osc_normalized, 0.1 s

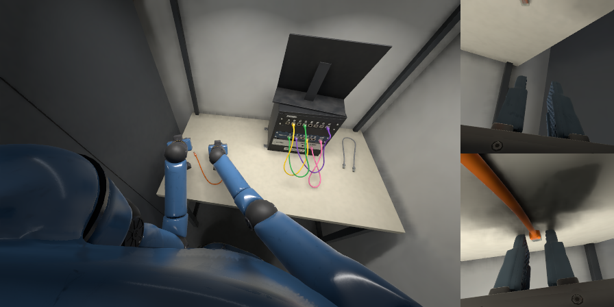R 630 271 19, 73 30 -62, -38 92 0, 22. L 511 406 137, 67 41 -61, -52 85 -1, 27. Base. Camera 100 23 742, 56 19 -81, 32 -95 0

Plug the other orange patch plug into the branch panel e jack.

[-0.004, -0.001, 0.002, 0.000, 0.000, 0.000, 0.75, 0.000, 0.000, 0.000, 0.000, 0.000, 0.000, 0.43, 0.000, 0.000, 0.000]
